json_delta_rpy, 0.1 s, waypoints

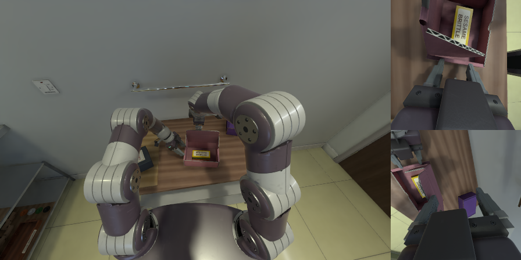R 520 -19 280, 51 -3 -86, 86 -5 51, 94. L 469 80 76, -3 -51 -86, -100 6 0, 55. Base. Head 0 48. Camera 18 1 756, 67 0 -74, 0 -100 0

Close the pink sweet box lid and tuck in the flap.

{"right": {"position": {"x": -70.0, "y": -0.1, "z": -60.0}, "rotation": {"roll": 0.4, "pitch": 7.8, "yaw": 0.0}}, "left": {"position": {"x": -1.3, "y": -0.3, "z": -8.2}, "rotation": {"roll": 0.9, "pitch": -0.1, "yaw": 0.1}}, "head": {"pan": 0.6, "tilt": -0.1}}
